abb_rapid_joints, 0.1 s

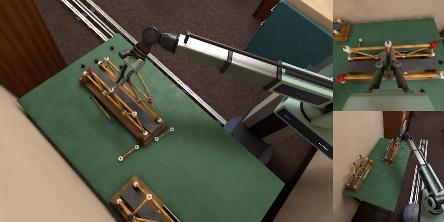R joints 60 94 182 182 46 -70 115, 634 -714 211, 78 0 -63, -2 -100 -2, 7. Torso joints 627. Base. Camera 899 -334 1012, -35 -17 -92, -68 72 12
MoveAbsJ [60.3,94.0,182.4,182.4,45.8,-70.3,114.6], vmax, fine, tool0;
g_MoveTo 6.6;
Set_torso [627.1];
Set_base [0.0,0.0,0.0];

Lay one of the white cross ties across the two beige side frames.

MoveAbsJ [60.3,93.7,182.3,182.3,45.8,-70.1,114.4], vmax, fine, tool0;
g_MoveTo 0.5;
Set_base [0.0,-0.2,0.0];
